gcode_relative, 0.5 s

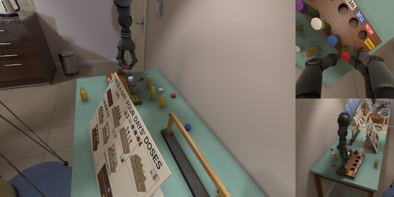R 783 62 120, 0 -3 -100, -39 92 -3, 18, tips 0 -20 175, 15 22 177, -15 19 177. Camera 337 -680 543, 51 59 -62, 79 -62 6

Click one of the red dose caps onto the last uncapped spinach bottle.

G91 G1 X0.4 Y0.1 Z-8.2 A0.0 B0.0 C0.0 S3.2
